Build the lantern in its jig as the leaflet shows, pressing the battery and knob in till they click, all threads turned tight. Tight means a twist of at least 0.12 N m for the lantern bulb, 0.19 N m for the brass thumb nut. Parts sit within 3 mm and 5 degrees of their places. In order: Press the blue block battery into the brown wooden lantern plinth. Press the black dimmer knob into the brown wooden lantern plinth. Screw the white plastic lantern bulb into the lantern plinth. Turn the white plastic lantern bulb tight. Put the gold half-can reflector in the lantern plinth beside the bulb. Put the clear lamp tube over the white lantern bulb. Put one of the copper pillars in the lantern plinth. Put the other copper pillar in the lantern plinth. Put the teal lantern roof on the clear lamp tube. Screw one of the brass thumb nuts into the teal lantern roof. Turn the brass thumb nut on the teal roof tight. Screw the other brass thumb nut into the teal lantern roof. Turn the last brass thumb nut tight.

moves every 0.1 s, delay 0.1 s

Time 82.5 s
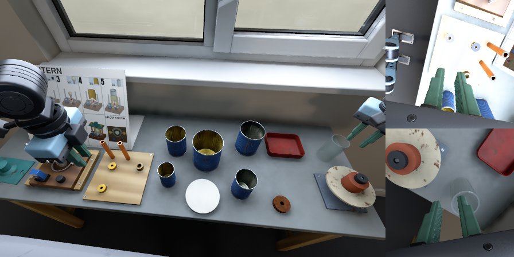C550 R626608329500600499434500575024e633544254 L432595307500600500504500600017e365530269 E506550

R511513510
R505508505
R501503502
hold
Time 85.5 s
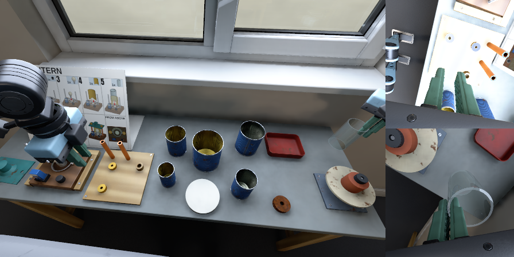C550 R631601333500600500434500575004e632544257 L432595307500600500504500600017e365530269 E506550

R500467499
R500478500
R500490500
hold
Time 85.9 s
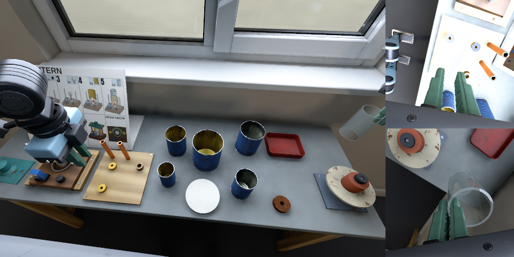C550 R631589333500600500434500575004e632538257 L432595307500600500504500600017e365530269 E506550

R500500500
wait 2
B500501500
B500503500
B499505500
B499508500
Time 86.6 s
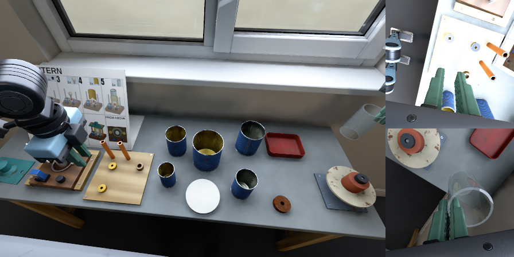C550 R631589333500600500434500575004e632537257 L432595307500600500504500600017e365530269 E506550

B499510500
B499512500
B499513500
B499515500
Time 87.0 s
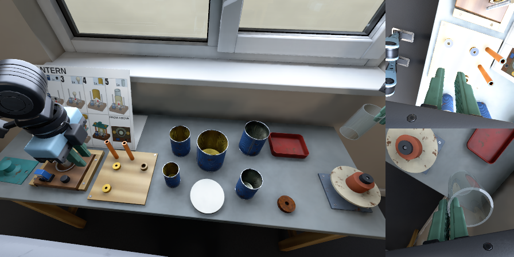C550 R631589333500600500434500575004e632537257 L432595307500600500504500600017e365530269 E506550

B498517500
B498520500
B498522500
B498523500
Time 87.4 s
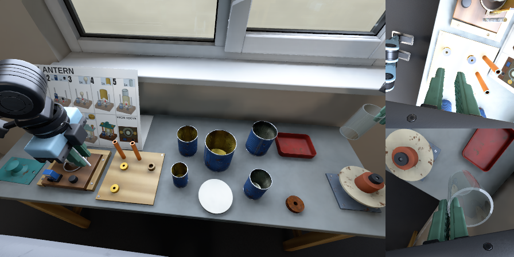C550 R631589333500600500434500575004e632537257 L432595307500600500504500600017e365530269 E506550

B498524500
B498526500
B498528500
B497530500
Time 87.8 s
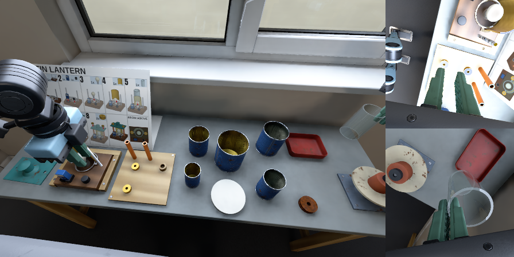C550 R631589333500600500434500575004e631537257 L432595307500600500504500600017e365530269 E506550

B497532499
B497533499
B497534500
B497535500
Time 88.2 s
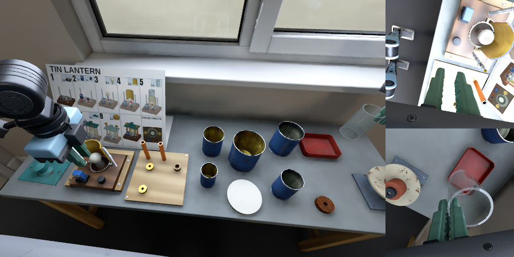C550 R631589333500600500434500575004e632537257 L432595307500600500504500600017e365530269 E506550

B497536500
B496537500
B496538500
B497539500
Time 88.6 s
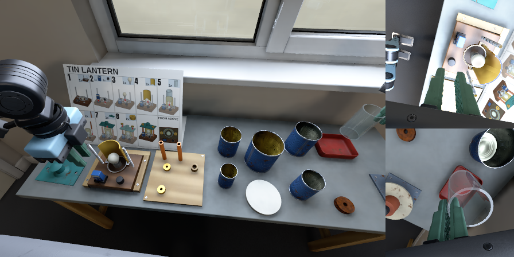C550 R631589333500600500434500575004e630537257 L432595307500600500504500600017e363530269 E506550

B497539500
B496540500
B496540500
B496541500
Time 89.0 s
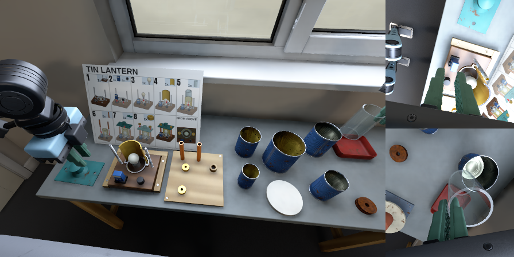C550 R631589333500600500434500575004e629537257 L432595307500600500504500600017e363530269 E506550

B496541500
B497542499
B497541499
B496541500
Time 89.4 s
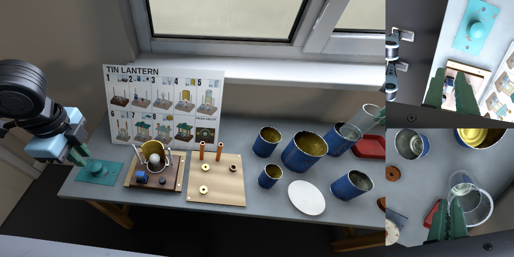C550 R631589333500600500434500575004e632537257 L432595307500600500504500600017e365530269 E506550

B496541500
B496541500
B496540500
B496540500
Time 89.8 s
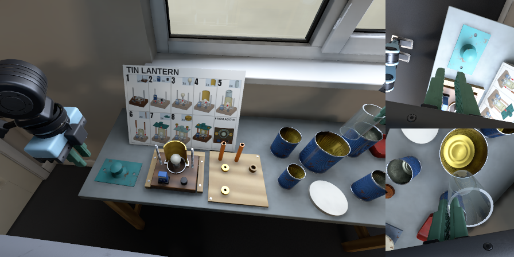C550 R631589333500600500434500575004e632537257 L432595307500600500504500600017e365530269 E506550

B497539500
B497538500
B497537500
B497537500
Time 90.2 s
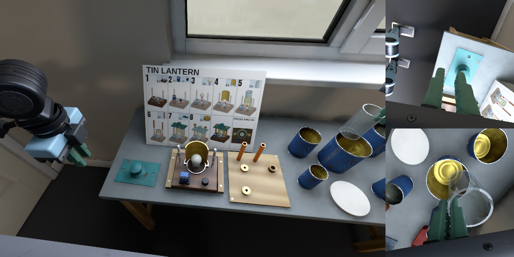C550 R631589333500600500434500575004e632537257 L432595307500600500504500600017e365530269 E506550

B497536500
B497535500
B497533499
B497531499
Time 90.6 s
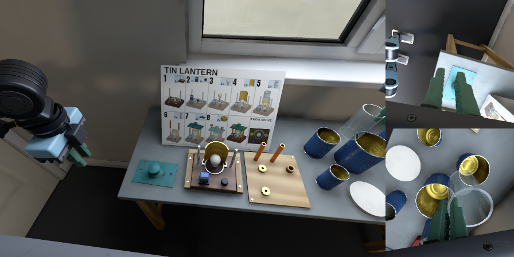C550 R631589333500600500434500575004e630537257 L432595307500600500504500600017e364530270 E506550

B497530500
B497529500
B497528500
B498526500
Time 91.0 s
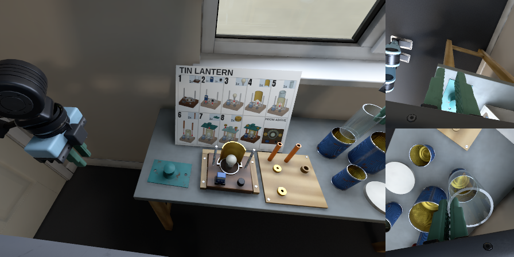C550 R631589333500600500434500575004e632537257 L432595307500600500504500600017e365530269 E506550

B498524500
B498522500
B498520500
B498518500
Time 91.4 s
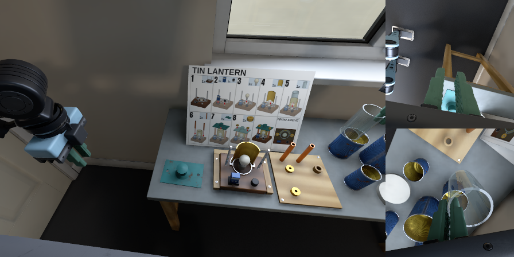C550 R631589333500600500434500575004e631537257 L432595307500600500504500600017e364530269 E506550

B499516500
B499514500
B499513500
B499511500
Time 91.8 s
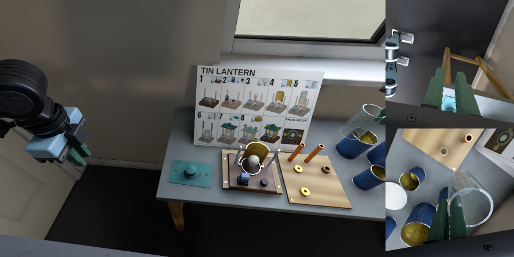C550 R631589333500600500434500575004e632537257 L432595307500600500504500600017e365530269 E506550

B499508500
B499506500
hold
B500502500
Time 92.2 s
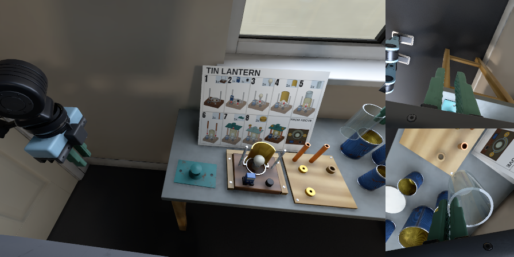C550 R631589333500600500434500575004e632537257 L432595307500600500504500600017e365530269 E506550

hold
hold
hold
hold
R493499498
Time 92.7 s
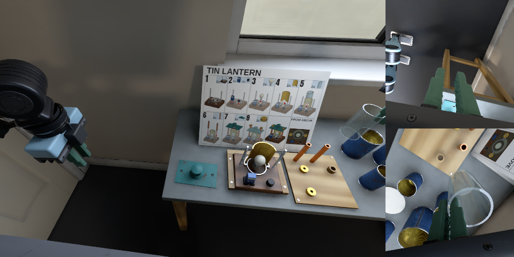C550 R631589333500600500434500575004e632537257 L432595307500600500504500600017e365530269 E506550

R482497497
R467495494
R455494492
R447494490
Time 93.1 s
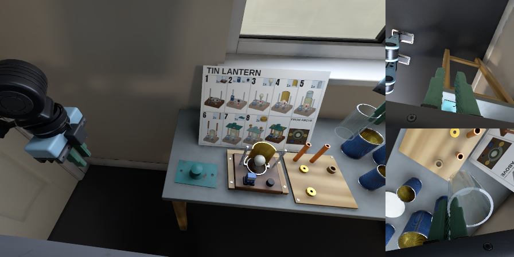C550 R624588332500600500434500575004e632537256 L432595307500600500504500600017e365530269 E506550

R442494489
R441495489
R441496489e491495513
R441497489
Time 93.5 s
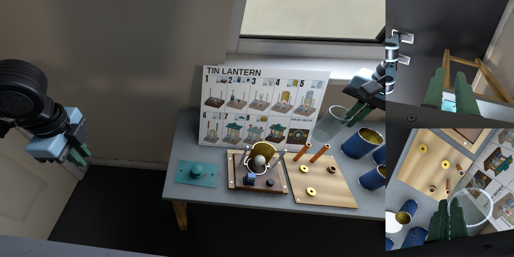C550 R600585327501600500434500575004e631537258 L432595307500600500504500600017e365530269 E506550

R442497489
R445499489
R449500490
R461503492
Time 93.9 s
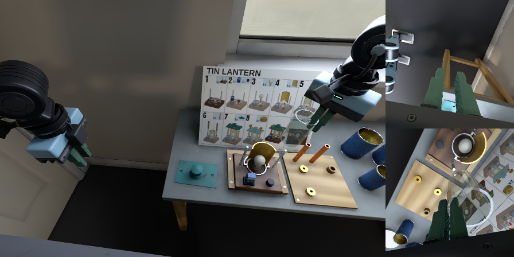C550 R575585323501600500434500575004e625536266 L432596307500600500504500600017e365530270 E506550

R472507495e490499511
R481510497
R486510498
R493507498
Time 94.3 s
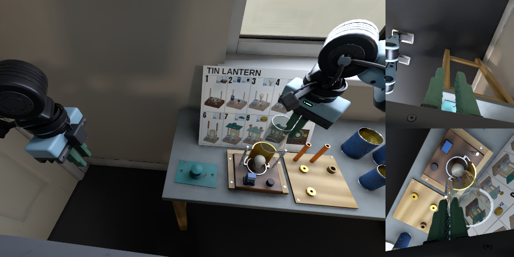C550 R562587320500600500434500575004e620536271 L432595307500600500504500600017e365530269 E506550

R498503499
hold
hold
R501506498500499500500
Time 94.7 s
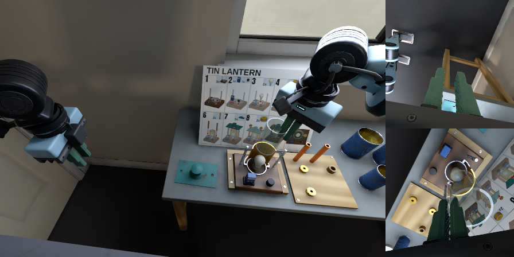C550 R560589320500600500434500575004e619537272 L432595307500600500504500600017e365530269 E506550

R502512496
R502519496
R502523499
R501526500
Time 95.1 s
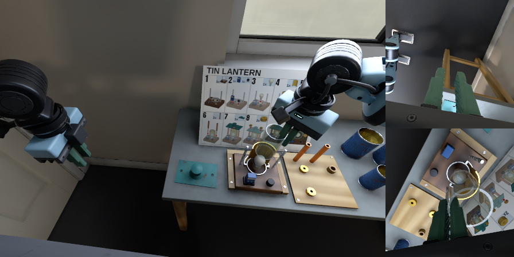C550 R561595319500600500434500575004e620539271 L432595307500600500504500600017e365530269 E506550

R500526501
R500526500
R500525500
R500525500
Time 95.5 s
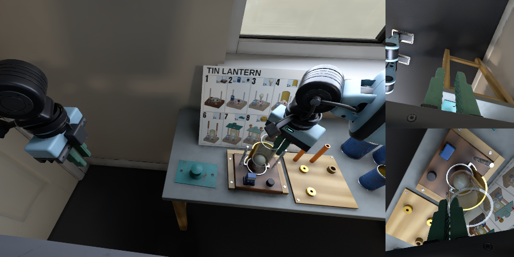C550 R561606319500600500434500575004e620544271 L432595307500600500504500600017e365530269 E506550

R500524500
R500519500
R500512500
R499508501
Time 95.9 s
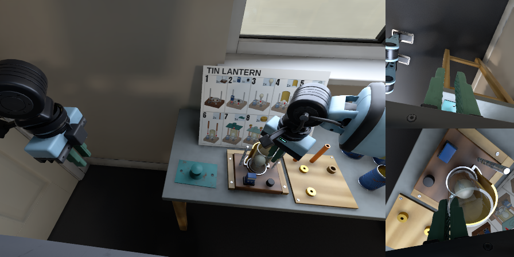C550 R561615318500600500434500575004e620549271 L432595307500600500504500600017e365530269 E506550

R499508500
hold
hold
R500501500500500500512
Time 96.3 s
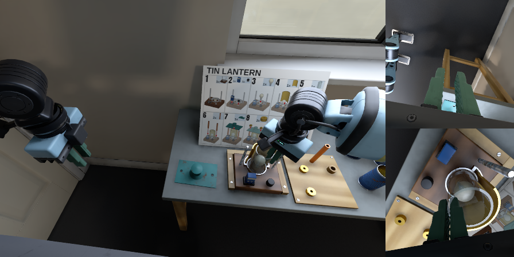C550 R561617319500600500434500575004e619551271 L432595307500600500504500600017e365530269 E506550

hold
hold
hold
R500498500
R500491500e501493500
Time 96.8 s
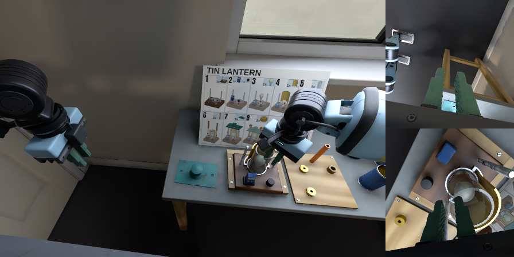C550 R561618319500600500434500575016e619551271 L432595307500600500504500600017e365530269 E506550

R502482500500500500522e502488500
R507473502
R513468505
R520475508
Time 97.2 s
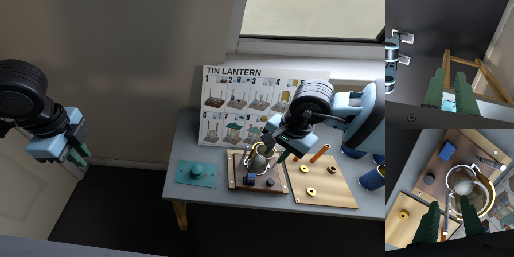C550 R562611319500600500434500575037e620546271 L432595307500600500504500600017e365530269 E506550

R526489510
R538500515
R548506519
R553514521
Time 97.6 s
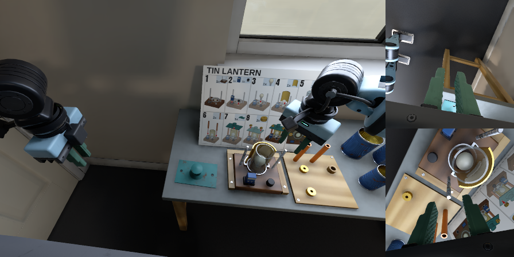C550 R573604324500600500433500575038e624544267 L432595307500600500504500600017e365530269 E506550

R550518520
R538516515
R524510510e501500498
R511505505
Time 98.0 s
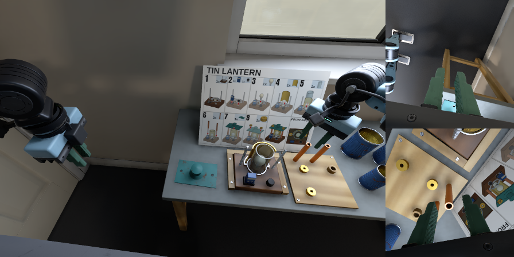C550 R594611332500600499434500575038e627546263 L432595307500600500504500600017e365530269 E506550

R503501502
R500501500
hold
R500501500
R499506500
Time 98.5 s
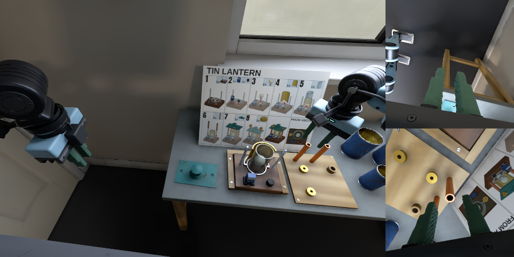C550 R596612333500600500434500575038e627546264 L432595307500600500504500600017e365530269 E506550

R499513499
R499518500
R500520500
R500518500
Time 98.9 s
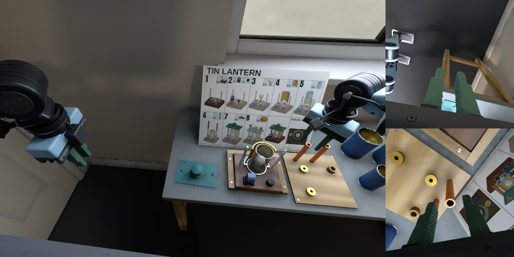C550 R596617333500600500434500575038e626548264 L432595307500600500504500600017e365530270 E506550

R500515500
R500508500
R500503500
hold
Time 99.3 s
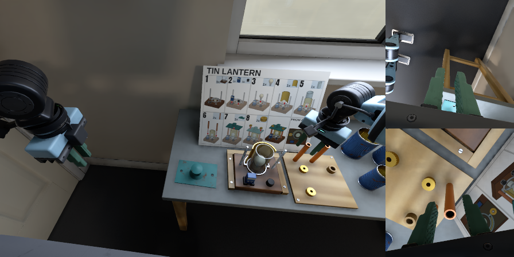C550 R596623333500600500434500575038e626551264 L432595307500600500504500600017e365530269 E506550

R500500500500500500462
hold
hold
hold
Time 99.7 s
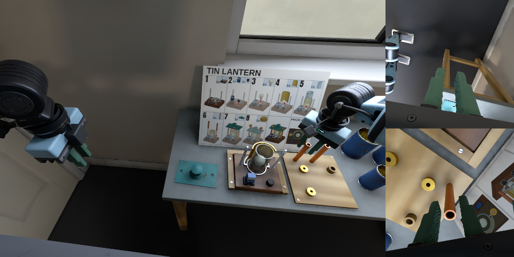C550 R596623333500600500434500575021e626551264 L432595307500600500504500600017e365530269 E506550

hold
hold
R500499500
R500493500
R500486500
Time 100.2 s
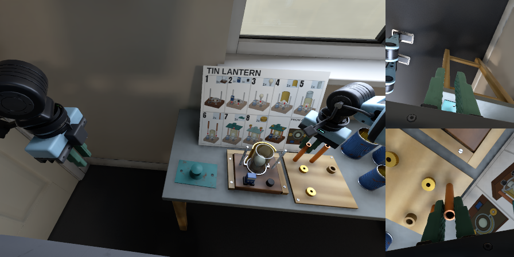C550 R596623332500600500433500575014e626551264 L432595307500600500504500600017e365530269 E506550

R500482500
R500483500
R500489500
hold
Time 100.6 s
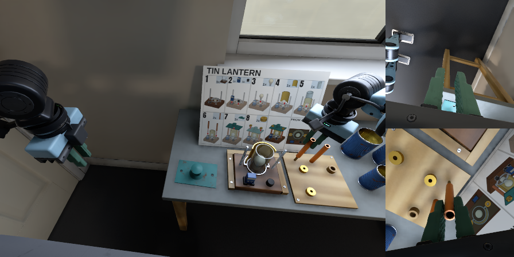C550 R596616333500600500433500575014e626548264 L432595307500600500504500600017e365530270 E506550

hold
hold
R495494499500501500500
R488485498
R478473497501502500500
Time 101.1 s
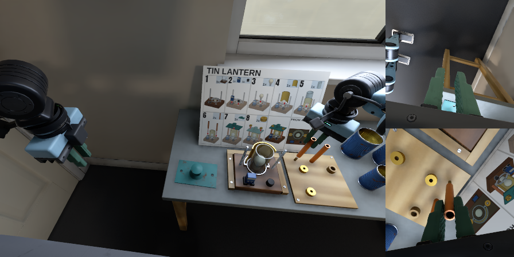C550 R595615332500600500434500575014e626548264 L432595307500600500504500600017e365530269 E506550

R470464496500503500500
R466458495500503500500e493481510
R464457494499503501500
R466460494500503501500
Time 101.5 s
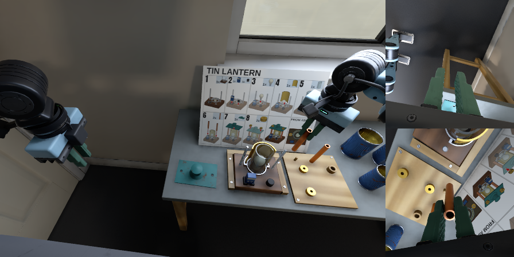C550 R582598331500600501437500578014e624540267 L432595307500600500504500600017e365530269 E506550

R469465495500503500500
R474476496500503500500
R475488497499502500500
R467496495499503500500
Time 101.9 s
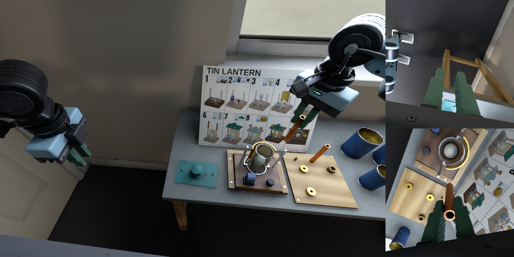C550 R570586329500600501441500581014e619536272 L432595307500600500504500600017e365530270 E506550

R457499494500504500500
R451500493501504500500e477496519
R452500493500504500500e475495519
R463500494500503501500
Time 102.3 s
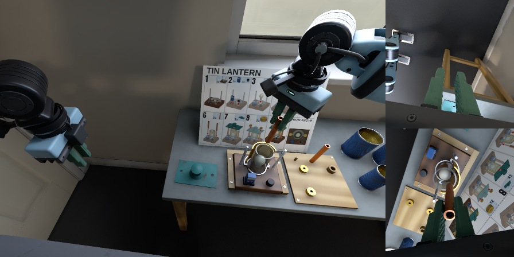C550 R554585327501600500445500583014e613535278 L432595307500600500504500600017e365530269 E506550

R477501496500502501500
R489501498
R496500500500501500500
hold
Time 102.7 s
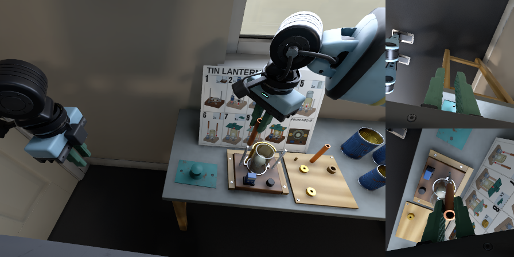C550 R542585325500600501447500585014e606534282 L432595307500600500504500600017e365530269 E506550

hold
R501506501
R501512502499500499500
R501513501
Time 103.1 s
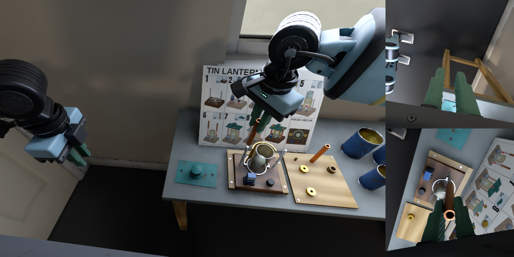C550 R542587325500600500448500585014e606535283 L432595307500600500504500600017e365530269 E506550

R500511501
R500513500
R500519500
R500527500
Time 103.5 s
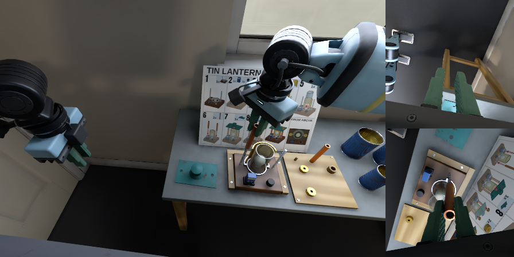C550 R543591325501600500448501585014e605537283 L432595307500600500504500600017e365530269 E506550

R500533500
R500535500
R500534500
R500533500
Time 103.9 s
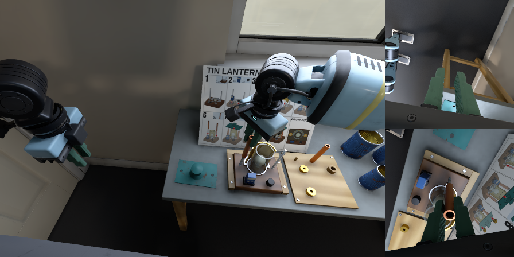C550 R543605325501600499448501585014e605544283 L432595307500600500504500600017e365530269 E506550

R500530500
R499521500
R500513500
R500506500
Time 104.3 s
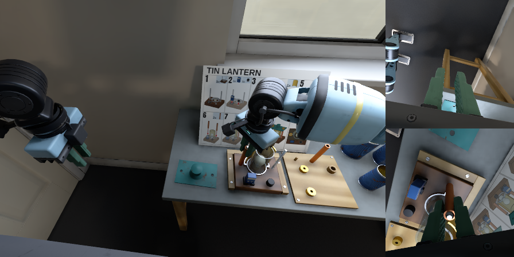C550 R542617325501600499448501585014e604550283 L432595307500600500504500600017e365530269 E506550

hold
hold
R500501500500500500511
hold
